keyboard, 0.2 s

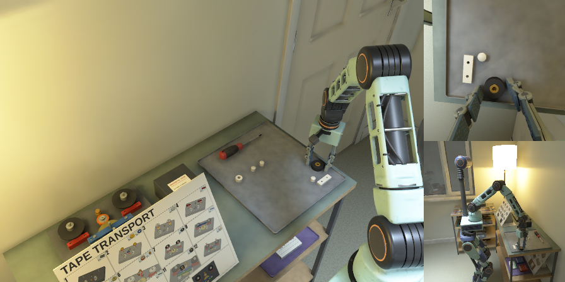R 368 1025 951, 0 100 0, -88 0 47, 52. Base. Camera 1056, 0 70 72, 100 0 0

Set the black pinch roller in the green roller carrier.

> e1 x16
